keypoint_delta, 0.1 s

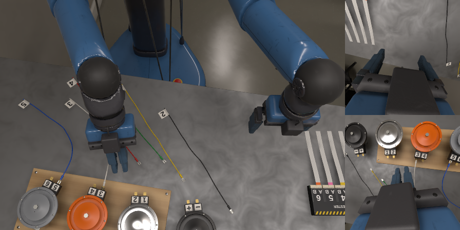R -118 682 142, 7 84 -54, -99 0 -12, 12. L 234 661 225, 0 100 0, -100 0 3, 94. Camera 775, 0 93 36, 100 0 0

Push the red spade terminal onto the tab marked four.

R503514520514492496524492491 L500500500
